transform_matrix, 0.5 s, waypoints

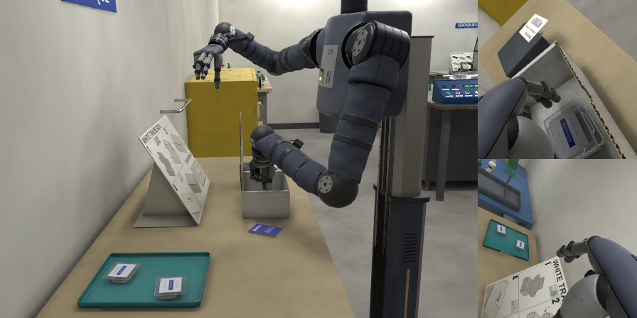R 440 -201 396, 17 30 -94, 47 81 35, 96, tips 15 -12 123, 23 106 124, 6 106 125, -10 40 66, -22 39 59. L 278 -100 50, 0 0 -100, 14 99 0, 86, tips 16 3 124, 24 -97 126, 7 -97 125, -10 -41 62, -22 -40 57. Base. Camera 520 1235 508, -11 -96 -25, -99 12 -3
right matrix: -0.868 0.467 0.170 0.440 0.497 0.814 0.301 -0.201 0.002 0.345 -0.938 0.396; gripper: 0.096; thumb: 0.015 -0.012 0.123; index: 0.023 0.106 0.124; middle: 0.006 0.106 0.125; ring: -0.010 0.040 0.066; little: -0.022 0.039 0.059
left matrix: -0.990 0.141 0.002 0.278 0.141 0.990 -0.003 -0.100 -0.002 -0.003 -1.000 0.050; gripper: 0.086; thumb: 0.016 0.003 0.124; index: 0.024 -0.097 0.126; middle: 0.007 -0.097 0.125; ring: -0.010 -0.041 0.062; little: -0.022 -0.040 0.057
base: 0.000 0.000 0.000

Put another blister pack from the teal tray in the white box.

right matrix: -0.868 0.467 0.170 0.440 0.497 0.814 0.301 -0.201 0.002 0.345 -0.939 0.395; middle: 0.005 0.106 0.125; little: -0.021 0.039 0.060
left matrix: -0.996 0.087 0.001 0.273 0.087 0.996 0.003 -0.056 -0.001 0.003 -1.000 0.127; gripper: 0.085; thumb: 0.015 0.003 0.124; index: 0.024 -0.096 0.126; middle: 0.007 -0.098 0.125; ring: -0.010 -0.041 0.065; little: -0.021 -0.039 0.059
